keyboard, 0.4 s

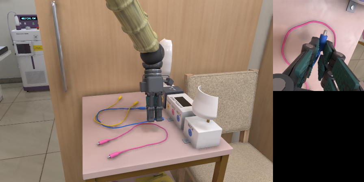R 69 386 668, 5 94 -33, 15 -33 -93, 11. Base. Camera 1253, 0 39 92, 100 -1 0

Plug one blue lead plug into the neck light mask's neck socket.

> d37 f8 s62 k12 q4 l3 x11
